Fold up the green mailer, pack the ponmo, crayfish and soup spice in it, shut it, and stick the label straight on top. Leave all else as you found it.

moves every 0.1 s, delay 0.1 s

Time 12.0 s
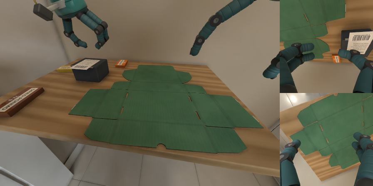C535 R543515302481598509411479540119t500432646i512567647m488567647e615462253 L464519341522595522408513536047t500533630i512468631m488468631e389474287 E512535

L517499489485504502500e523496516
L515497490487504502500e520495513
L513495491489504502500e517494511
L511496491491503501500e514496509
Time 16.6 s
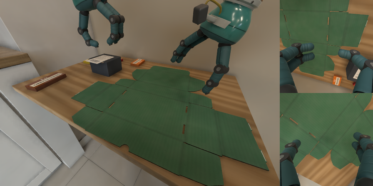C535 R532531322471594517478476595119t500432646i512567647m488567647e605476261 L474516333519598492411521540047t500533630i512468631m488468631e402471296 E512535

R494524514494529507500
R498527510493529506500
R501529506492528506500
R502529503492526505500
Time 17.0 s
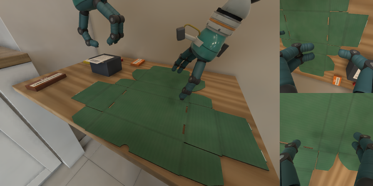C535 R531541327470593519518486597119t500432646i512567647m488567647e602481263 L474516333519598492411521540047t500533630i512468631m488468631e402471296 E512535

R502529502494522504500
R501528501497512503500
R500525500499504501500
R493515494
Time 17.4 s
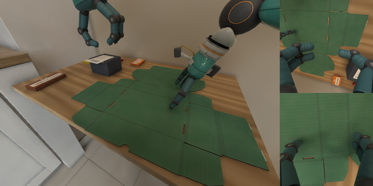C535 R531554328469593519543495590119t500431645i512567647m488567647e600489262 L474516333519598492411521540047t500533630i512468631m488468631e402471296 E512535

R486509487
R481509483e498503501
R482508484 L499503502
R489509489 L498518511
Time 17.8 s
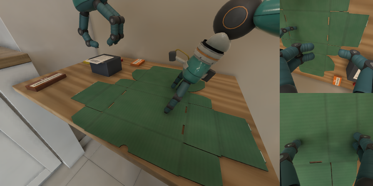C535 R526554324468593518543497590120t500432645i512567647m488569646e599490262 L474516333519598492411521540047t500533630i512468631m488468631e402471296 E512535

R496509495m500498501 L496534520
R500510499m500497501 L496542524
R502510500 L495543525
R502511500t500500501m500497501 L495543524
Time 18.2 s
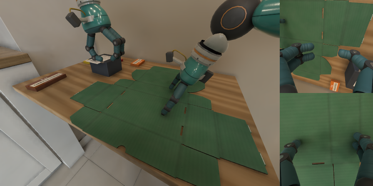C535 R524554323468593518543497590120t500431645i512567647m488568646e598490262 L472534343519598491411521540047t500533630i512468631m488468631e407479297 E512535

R503511500 L496539523
Rm500498501 L498523515
Rt500502501 L499508506
Rt500503501
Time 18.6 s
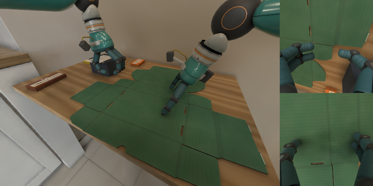C535 R525554323468593519543496590121t500429645i512567647m488566647e599490262 L470545349519598491411521540047t500533630i512468631m488468631e411484297 E512535

Rt500504501
hold
Rt500505502m500500501
hold
Rt500505502 L501499502
Rt500505502
Rt500506502
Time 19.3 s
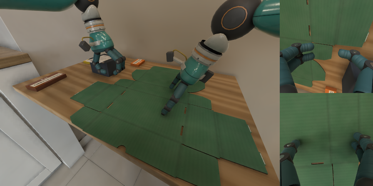C535 R525554323468593519543496590120t500430645i512567647m488567647e599490262 L470545349519598492411521540047t500533630i512468631m488468631e411484297 E512535

Rm500500499
hold
R504500500503492497500
R507480502508480494500t500507501
R509461505511474493500t500506501
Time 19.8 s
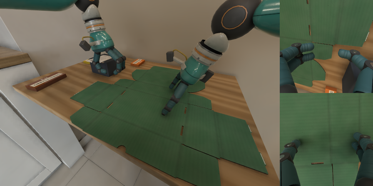C535 R525554322468593518539496592119t500431646i512567647m488567646e599490262 L471545349519598492411521540047t500533630i512468631m488468631e411484297 E512535

R508453505510474494500t500499499 L501499500
R506471504505485497500t500496499 L502504502
R505496504499502500500t500495499 L506510506
R504517504495517503500 L509513509
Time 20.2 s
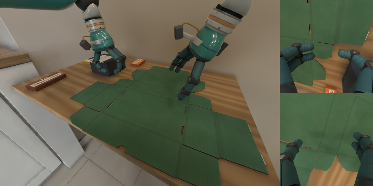C535 R529538325470593520508482598117t500434646i512567647m488567646e602481263 L471545350519598492411521540047t500533630i512468631m488468631e413485298 E512535

R503527504492525505500e497513499 L511514509500501500500
R502529503493523505500 L510515508
R502527502495516503500 L506517505
R501524501497508502500 L502519503
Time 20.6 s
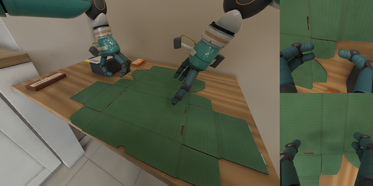C535 R530547326470593520537492593119t500432646i512567647m488567646e601485262 L475551353519598491411521541047t500533630i512468631m488468631e419487299 E512535

R500523499499503501500 L500520501
R500517500 L500516500
hold
R499511498t500503501
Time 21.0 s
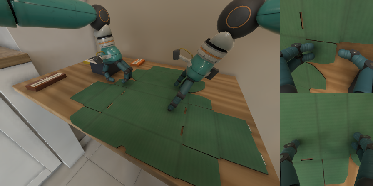C535 R530554327469593520544496590121t500429645i512567647m488567646e599489262 L476558354519598492411521541047t500533630i512468631m488468631e422490299 E512535

hold
Rt500504501m500500501
R499511498 L500501500t500501500
L501501499
Rt500504502 L502501499
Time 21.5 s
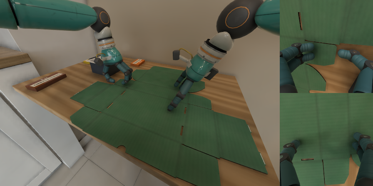C535 R530554327468593519544497590121t500430645i512567647m488568646e599489262 L476559354519598492411521541047t500532629i512468631m488468631e422490299 E512535

R500511499m500498501 L504501498499500499500t500501501
Rt500504502 L506501498
L507501498499500499500
Rt500505502m500498501 L507497497e500496501
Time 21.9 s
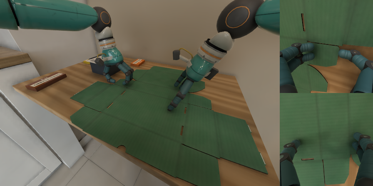C535 R530554327468593519544497590121t500430645i512567647m488568646e599489262 L477558353519598491411521541049t500534629i512468631m488468631e422491299 E512535

L508492497
Rm500497501 L509486497499500498500t500496500
L510481497498500496500t500494499
Rt500506502 L513478495497501494500t500491499
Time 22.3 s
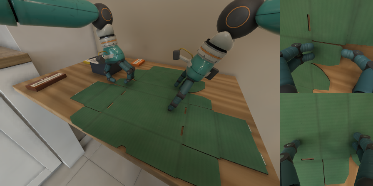C535 R530554327469593519544497590121t500430645i512567647m488568647e600489262 L479556352520598491411522540054t500540631i512468631m488468631e422489299 E512535

L517477493497501492500t500489498
L521478491495501489500t500487497
Rt500507502 L524482490493501486500t500486497
Rm500497501 L528489488493501485500t500486498
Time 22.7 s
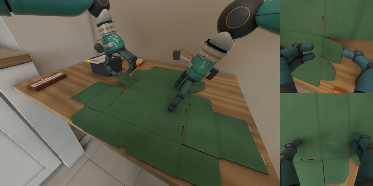C535 R531554327469593518544497590121t500430645i512567647m488568647e600489262 L484544350531594486415534539051t500537629i512468631m488468631e420486299 E512535

L529497487493500485500
Rm500496501 L527503488493500487500t500499504
Rm500495501 L525509490495500490500t500503505
Rt500507502 L522511492497500493500t500504504
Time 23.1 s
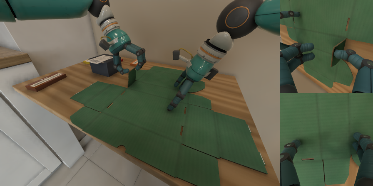C535 R530554327468593518544497590121t500431645i512567647m488569646e599489262 L494542345547586478422552535040t500525628i512468631m488468631e421491299 E512535

L518517493t500505503
L514520495t500505502
Rm500495502 L510519496t500505501
Rt500508503 L505514498t500504501e503504499
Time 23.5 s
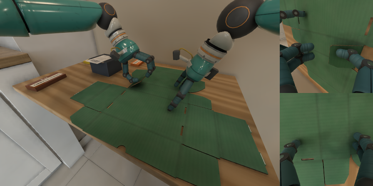C535 R530554327468593518544497590121t500430645i512567647m488569646e599489262 L502548341552582476425557534044t500529631i512468631m488468631e426496297 E512535

Rm500494502 L502508500t500504500e501500500
L500503501
Lt500503500
Rt500509502
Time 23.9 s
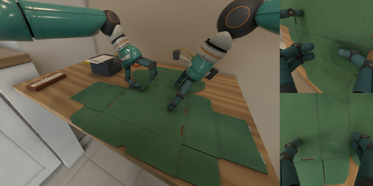C535 R530554327468593518544497590121t500430646i512567647m488568646e599489262 L504552341552582476425557534048t500533631i512468631m488468631e427497297 E512535

R499509499500500497500 L495492499500499502500
R498504499498499495500m500494502 L487475495501497506500
R497499500497499494500m500493502 L482467490500494509500
R497494500496499494500m500492502 L479472485499490511500t500499499
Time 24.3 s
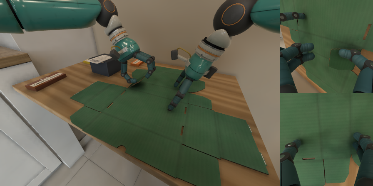C535 R530554326472595515543498590117t500434646i512567647m488568647e598488263 L500545339547586479421552532049t500535632i512468631m488468631e422494297 E512535

R497492500495499492500t500501500m500496501 L481484482498486511500t500498498
R497495500494500489500t500495498m500503499 L488494481498484509500
R497500500493500487500t500493498m500505499 L493502480498484508500
R498503501492500485500 L496505480498483507500
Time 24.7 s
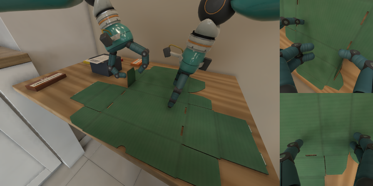C535 R529552326488599506542500591115t500434646i512567647m488565647e588484270 L493538330537592487408538510047t500533630i512468631m488468631e410488296 E512535

R498506501494500488500 L497506480499482506500
R499511500497500494500 L496506480499482506500
R500511499499500498500 L497506480498483507500
L498505480498483507500e497497500
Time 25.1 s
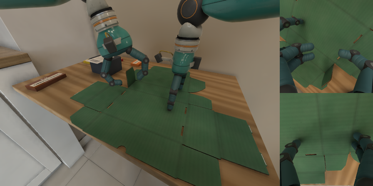C535 R529554326500600500542500591119t500432645i512567647m488567647e581483273 L492540323531595495406530487047t500533630i512468631m488468631e406488294 E512535

R497503497 L497505480498483507500
R491503493e499498501 L496506481498482507500
R487502489m500499500e498499501 L498504486499486505500
R485502487 L499502493
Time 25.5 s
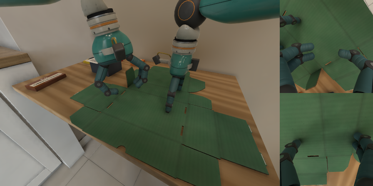C535 R527555325500600500542500591120t500432645i512568646m488568647e580483274 L490542315522598500410520462047t500533630i512468631m488468631e405487294 E512535

R489502489 L500501498
hold
Rt500499500m500498500
Ri500499501
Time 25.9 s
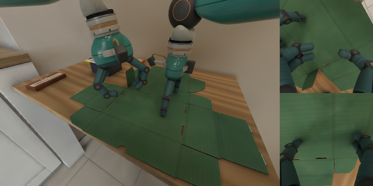C535 R523555321500600500542500591120t500432645i512568646m488568646e580483274 L490542314521598500410519460047t500533630i512468631m488468631e406487294 E512535

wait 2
R500502500i500498500
Rm500500501
L500502499
Rm500501500
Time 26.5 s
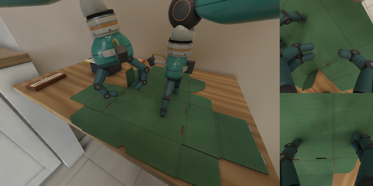C535 R523555321500600500542500591120t500431645i512568646m488567646e580483274 L490542314521598500410519460047t500533630i512468631m488468631e406487294 E512535

hold
Ri500501500
R500502500
R501501501501500501500t500501500 L499499503500502501500t500497500i500504500m500504500
R508497505505500508500 L493495514501512504500t500490500i500511500m500511500
